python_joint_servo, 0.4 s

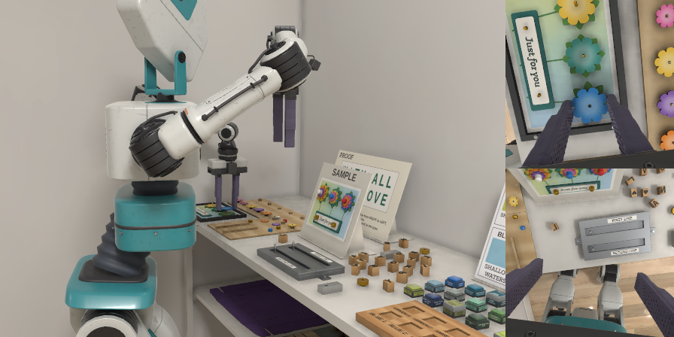R joints 122 6 -83 82 -59 103 -99, 371 31 304, 0 0 -100, 0 -100 0, 128. L joints 36 110 -53 123 93 -71 125, 274 491 31, -2 6 -100, 96 29 0, 47. Torso joints 298. Base. Camera 59 -1370 448, 16 98 -15, 99 -16 0
right.servo_j([2.137, 0.103, -1.456, 1.427, -1.025, 1.798, -1.720])
right.gripper.move(0.128)
left.servo_j([0.625, 1.921, -0.928, 2.139, 1.615, -1.232, 2.182])
left.gripper.move(0.047)
torso.move(0.298)
base.move(0.000, 0.000, 0.000)

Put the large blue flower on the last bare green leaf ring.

left.servo_j([0.624, 1.926, -0.942, 2.143, 1.607, -1.209, 2.174])
left.gripper.move(0.042)
